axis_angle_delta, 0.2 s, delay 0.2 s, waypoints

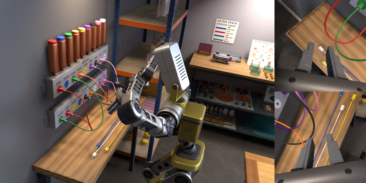R 340 -78 292, 52 -42 -74, -76 -62 -19, 24. L 330 251 311, 49 45 -75, 61 -79 -8, 24. Base. Camera -162 1294 1038, 29 -84 -46, -92 -37 10

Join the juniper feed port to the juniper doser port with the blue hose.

right position: -2.4 -6.7 -6.6; rotation: -0.39 0.14 -0.91 15.7
left position: -2.0 -2.6 -4.1; rotation: 0.20 0.04 0.98 15.9
base: 0.0 0.0 0.0
